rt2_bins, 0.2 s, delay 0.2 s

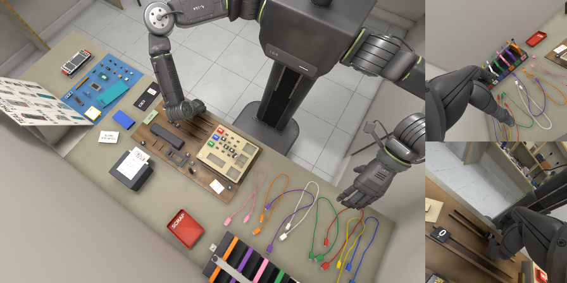R 381 -247 857, 0 0 -100, -100 -1 0, 14, tips 14 21 90, 14 58 92, 6 36 62, -8 34 56, -18 33 50. L 423 332 1130, 0 0 -100, -100 0 0, 81, tips 13 10 103, 18 -89 104, 3 -90 105, -11 -90 102, -24 -88 86. Base. Camera 711 111 1738, -28 -23 -93, -58 81 -3

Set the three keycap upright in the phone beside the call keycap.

0 128 128 127 128 128 128 232 128 132 128 128 125 128 128 128 128 128 128 128 128 128 128 128 128 128 128 128 128 0 128 128 128 128 128 128 128 128 128 128 128 128 128 128 128 128 128 128
